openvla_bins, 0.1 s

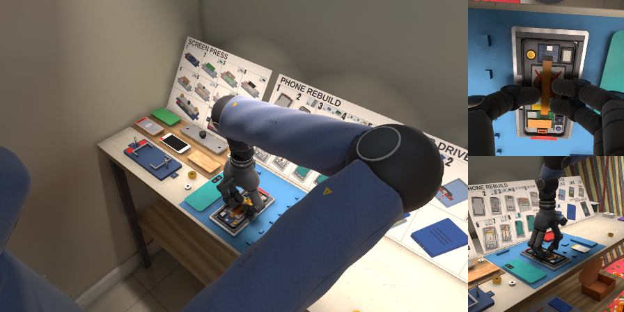R 22 149 1094, 1 75 66, -73 -45 52, 14, tips 0 -20 158, 15 16 160, -15 16 160. Camera 860, -1 -75 -66

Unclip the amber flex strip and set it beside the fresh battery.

128 129 129 128 128 128 10 128 121 133 128 136 131 128 136 131
